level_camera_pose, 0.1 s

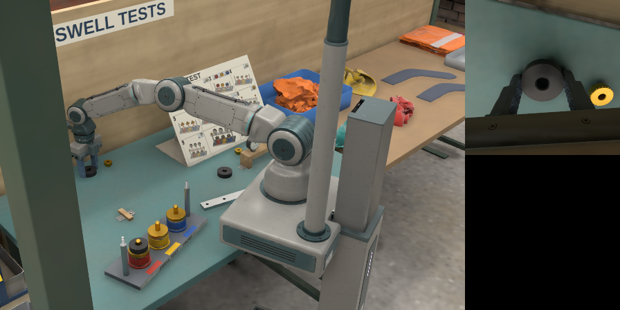R -466 1113 1687, 0 100 0, 49 0 87, 50. Base. Camera 1967, 1 53 85, 100 -2 0
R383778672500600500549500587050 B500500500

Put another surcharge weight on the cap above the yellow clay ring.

R384777671500600500549500587040
